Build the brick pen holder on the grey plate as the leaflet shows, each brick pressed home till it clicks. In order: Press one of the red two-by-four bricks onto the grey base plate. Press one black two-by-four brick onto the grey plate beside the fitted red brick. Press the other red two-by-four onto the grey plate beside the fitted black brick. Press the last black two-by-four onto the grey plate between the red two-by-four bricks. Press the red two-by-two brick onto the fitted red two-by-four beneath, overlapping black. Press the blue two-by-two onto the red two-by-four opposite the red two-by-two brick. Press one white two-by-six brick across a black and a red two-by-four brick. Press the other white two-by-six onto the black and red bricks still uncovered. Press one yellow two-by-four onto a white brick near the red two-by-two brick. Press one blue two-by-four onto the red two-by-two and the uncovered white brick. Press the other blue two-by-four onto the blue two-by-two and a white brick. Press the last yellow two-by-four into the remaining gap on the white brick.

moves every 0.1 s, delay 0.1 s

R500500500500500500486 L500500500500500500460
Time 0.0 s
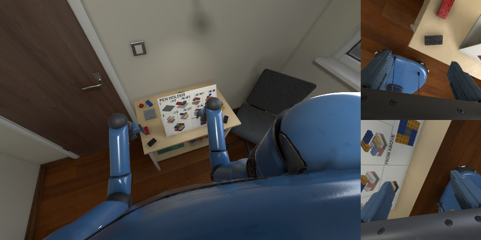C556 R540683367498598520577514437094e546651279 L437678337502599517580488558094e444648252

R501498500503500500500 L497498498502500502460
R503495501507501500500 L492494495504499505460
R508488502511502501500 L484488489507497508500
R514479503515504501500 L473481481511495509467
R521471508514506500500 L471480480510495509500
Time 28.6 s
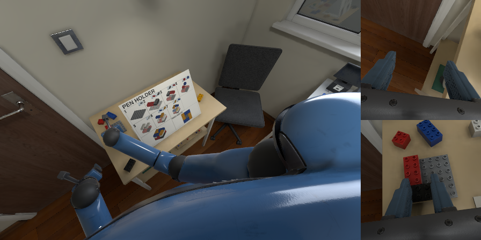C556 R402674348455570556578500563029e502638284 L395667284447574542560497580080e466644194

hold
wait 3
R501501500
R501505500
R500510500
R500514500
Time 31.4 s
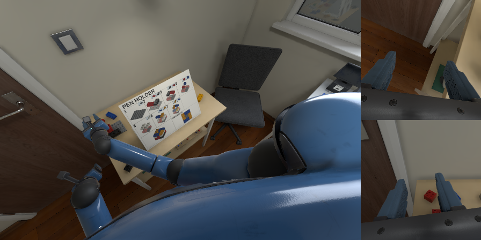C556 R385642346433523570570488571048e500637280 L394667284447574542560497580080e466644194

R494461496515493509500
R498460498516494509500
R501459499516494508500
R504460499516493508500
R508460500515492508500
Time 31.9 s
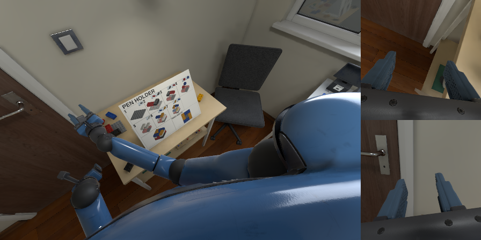C556 R383621344423491563563477574048e502639281 L395667284447574542560497580080e466644194

R512459501513491509500
R515459503511491510500
R513471503508493507500
R509484502505496504500
R507489502504498503500
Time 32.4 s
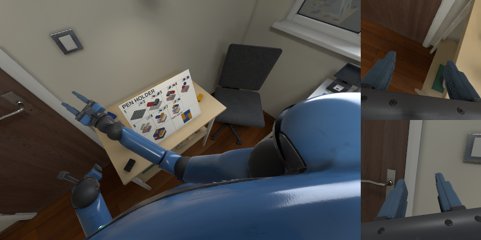C556 R389602345418468547556470577048e507640284 L394667284447574542560497580080e466644194

R506490502503498502500
R507489503503498503500
R507488503503498503500
R506490502503498502500
R506491502503498502500
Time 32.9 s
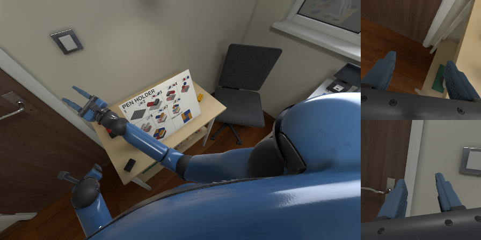C556 R392597346418461542555468578048e509641285 L394667284447574542560497580080e466644194

R508489502503498502500
R518478506507496504500 L501499502501499496500
R529466511513494505500 L502498505501497492500
R532467515516495503500 L503496510501496488500
R529475516517497500500 L505494516502496485500
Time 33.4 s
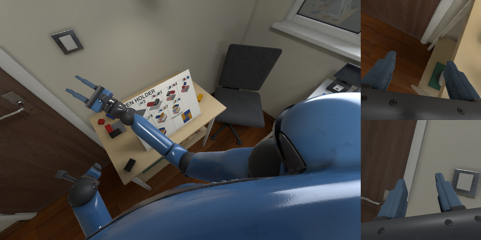C556 R402585350418451529551460576048e511641289 L395666286452577542557491582080e465645197

R523484516518498496500 L507488528504500485500
R519492516517499493500 L507482541505504488500
R516498518515500490500 L508479548506506490500
R514503521514501488500 L509478549506508492500
R514507524512501486500 L509478548505508493500
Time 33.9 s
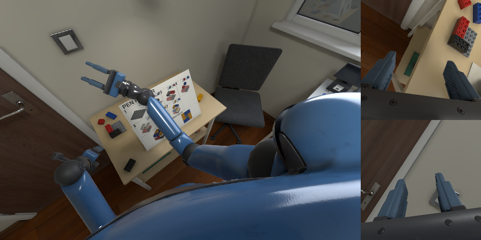C556 R414580359411455512543432560048e515640298 L399658305473582550556471578080e453651216

R513512525510500485500 L509478548505508493500
R513515527509501484500 L510479548504508493500
R513517529507501482500 L511479547503509493500
R514519530505502482500 L512478547502509492500
R515520531503502482500 L513478546502509491500
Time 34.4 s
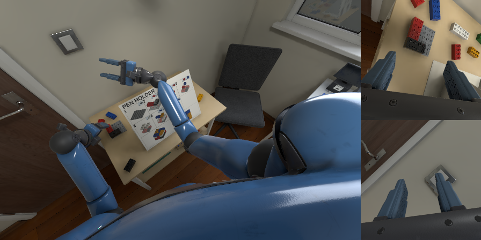C556 R421587374402482508519413546048e517635309 L404646332493581558563458566080e439650240

R516521531502502481500 L515479545501509491500
R518520531501502481500 L516479544499509491500
R519520530499503481500 L519479544499509491500
R519519529498503481500 L521479543499509491500
R520517526497503482500 L523480542499508492500
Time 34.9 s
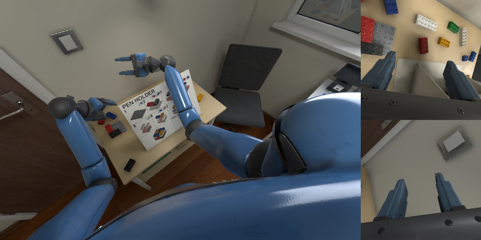C557 R431599391402517512490411545048e519628320 L413635357517580557565447555080e429640265

R521515525496503482500 L526481541500507492500
R522514523496504482500 L529484540503506493500
R524513522495504482500 L530486539505505494500
R526511520494504482500 L527489532505503496500
R526509519494505483500 L521491523503500496500
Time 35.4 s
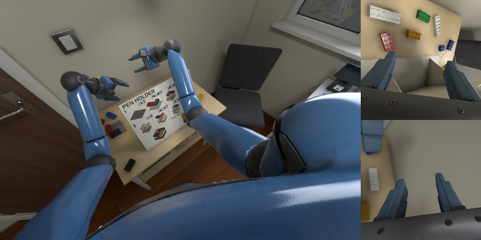C557 R443607404415550515464423553048e520618330 L428626379534575556563438546080e428628283

R523508515495504486500 L511495512495487487500
R517505510496503490500 L503499504488474478500
R509502505497502494500 L499500500490478483500
R503501501
hold
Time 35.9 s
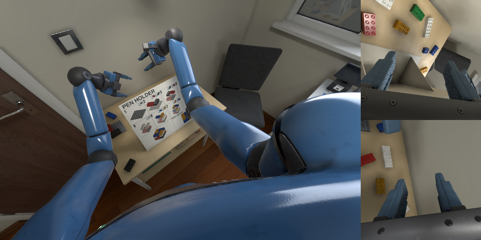C557 R452610411427567514454436561048e520610337 L432624384536573558532432566080e429626286

L500500500500500500500
hold
R500499500 L500499500500498499500
L500499499493486489500
L500500499486472477500
L500500500482465472500
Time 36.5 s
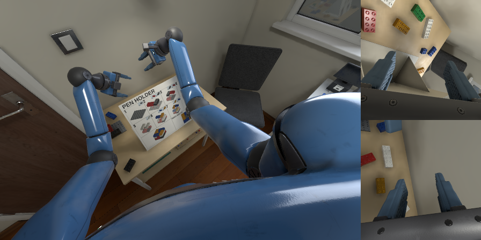C557 R452610411427567514454436561048e520610337 L432624384536573558521433571080e429626286

L500500500481463471500
L501499500481462471500
L501499499482463471500
L500499499482463471500
L499500500481463471500
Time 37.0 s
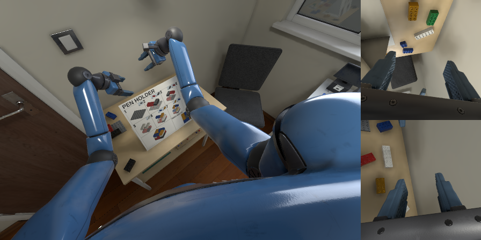C557 R452610411427567514454436561048e520610337 L433624384536573558439472574080e430626286

L500500500481463471500
L500500500482463470500
L500499499482463470500
L500499499481463471500
L500499500481463471500
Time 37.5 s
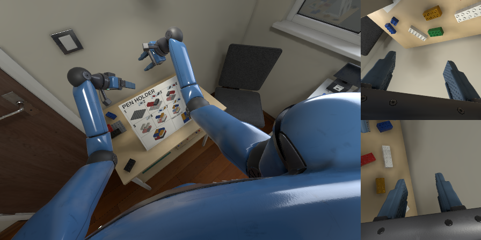C557 R452610411427567514454436561048e520610337 L432624384537573558408535514080e429626286

L501500500481462471500
L500500500481462471500
L500500500482463471500
L500499500482463471500
L500499499482463470500
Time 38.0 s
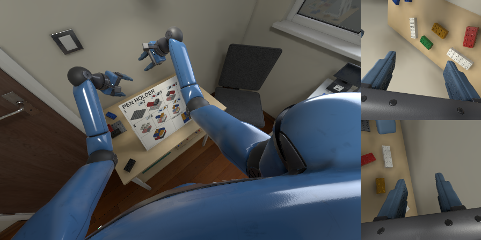C557 R452610411427567514454436561048e520610337 L432624384536573557455568441080e429626286

L500499499482463470500
L500500500481463471500
L500500500481463471500
L501500500482463471500
L500500499482463471500
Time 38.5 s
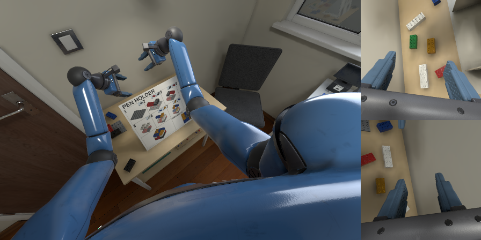C556 R452610411427567514454436561048e520610337 L432624384537573557542542420080e429626286

L500499499482465472500
L500500500485479483500
L501503500488495494500
L499514499489504499500
L497528498489507500500
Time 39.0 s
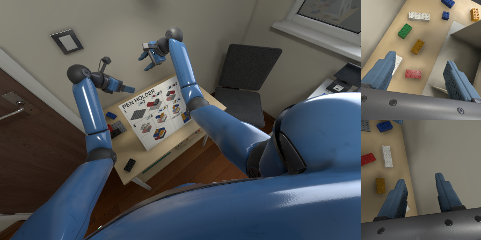C556 R452610411427567515454436561048e520610337 L433625384538576552583497444080e429623288

L494542498492505500500
L493550499496501499500
L494553500501498498500
L497554501504497499500
L502553501508496500500
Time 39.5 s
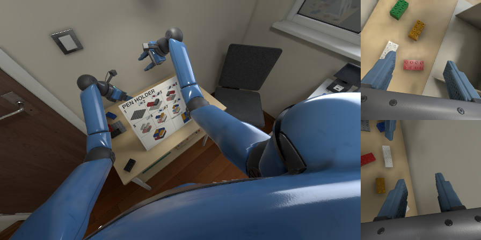C557 R452610411427567514454436561048e520610337 L430648383542581541579489440080e428625286

L507551501511494501500
L507542500510494502500
L505531499508496502500
L503518499
hold
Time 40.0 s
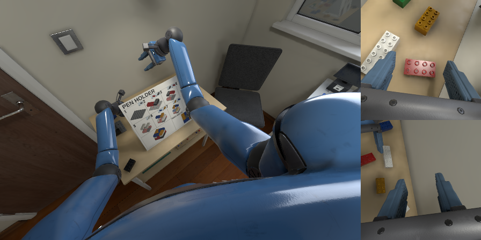C556 R452610411427567514454436561048e520610337 L432673384537574557584499446080e433636274

hold
hold
hold
L503504503500498500500
L506509505500496500500
L505515503
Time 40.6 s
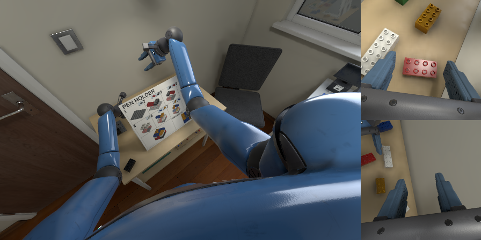C556 R452610411427567514454436561048e520610337 L433675384536573558585500447080e433637273

L502518501500499500500
L500512500
hold
hold
L500500499500500500460
